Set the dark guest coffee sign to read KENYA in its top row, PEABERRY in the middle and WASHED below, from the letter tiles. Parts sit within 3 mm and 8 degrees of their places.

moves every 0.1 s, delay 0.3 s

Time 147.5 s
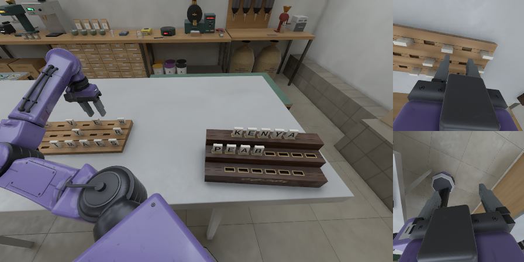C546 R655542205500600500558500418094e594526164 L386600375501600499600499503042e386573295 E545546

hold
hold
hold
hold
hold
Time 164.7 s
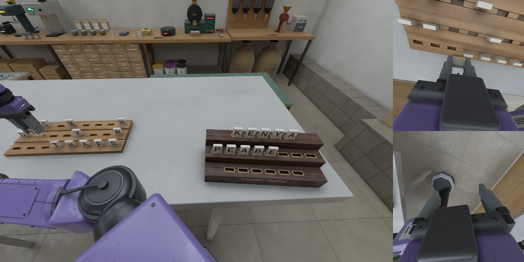C546 R655542205500600500558500418094e594527164 L346596346498600501600502504029e383569277 E545546

L568495506e501490496
L568494506500501498500e501491499
L567494506
L567494507500501499500
L568494507
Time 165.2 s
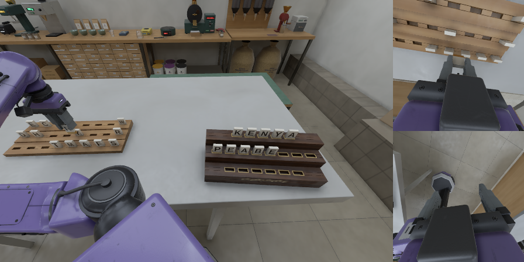C546 R655542205500600500558500418094e594527164 L377594349499600500600501503029e384565269 E545546

L568494507500501499500e502483517
L568494506e502486521
L567494506500501499500
L568495507
L568495507500501499500
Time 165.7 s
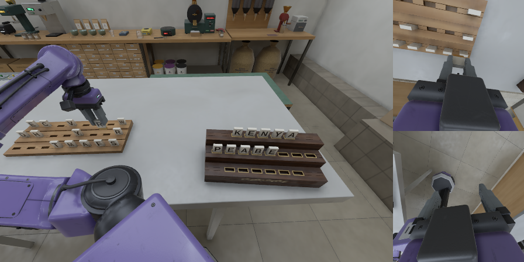C546 R655542205500600500558500418094e594527164 L407591352499600500600501502029e385557273 E545546

L568494507
L568494507e512489545
L568494506500501499500e515492549
L567494504e518495551
L564493500e519513557
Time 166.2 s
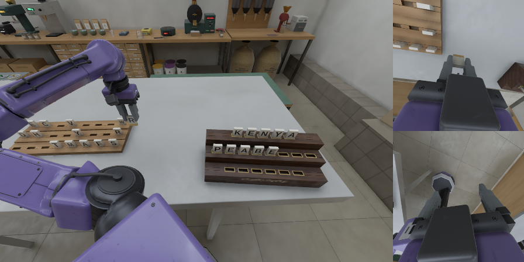C546 R655542205500600500558500418094e594526164 L437588355499600500600501501029e388549287 E545546

L561493497e522542568
L558491493e532560575
L557489491e545558572
L550490491500501499500
L538492492
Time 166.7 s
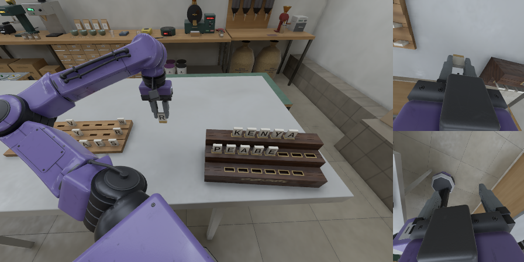C546 R655542205500600500558500418094e594526164 L466586356499600499600501500029e396552312 E545546

L525493493
L517494494501500500500
L513494495
L513495496
L513495496
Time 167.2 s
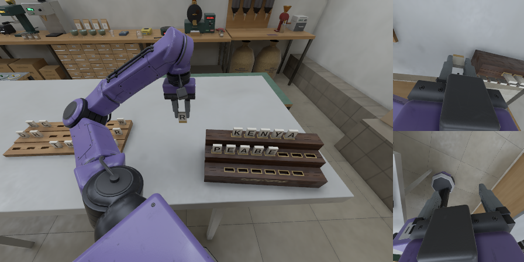C546 R655542205500600500558500418094e593526163 L484582352500600499600500499029e412569335 E545546

L514496496
L514495495
L523493492500501500500e518489509
L538487487e532480514
L553484483e543472516
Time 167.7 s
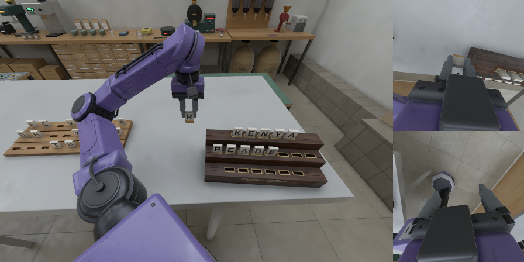C546 R655542205500600500558500418094e594526163 L490580350500600500600500499029e418567338 E545546

L562484480e550469514
L565487479500501499500e552470510
L565491479e553470505
L563495479e552470500
L563498479e552469494
